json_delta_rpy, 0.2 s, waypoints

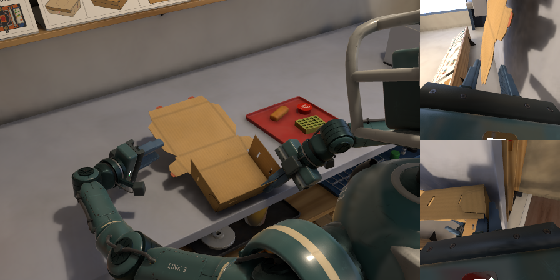R 452 -92 28, 44 52 -73, -86 2 -50, 1. L 673 85 78, 26 -96 -8, 30 16 -94, 36. Base. Camera -258 570 789, 69 -48 -55, -57 -82 0

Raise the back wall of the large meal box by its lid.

{"right": {"position": {"x": 0.5, "y": -0.8, "z": 0.8}, "rotation": {"roll": 0.0, "pitch": -0.1, "yaw": 0.0}, "grip": 0.00}, "left": {"position": {"x": 1.2, "y": -34.1, "z": -3.8}, "rotation": {"roll": 0.2, "pitch": 0.0, "yaw": 0.0}}, "base": {"forward": 0.0, "left": -0.2, "turn_left": 0.0}}
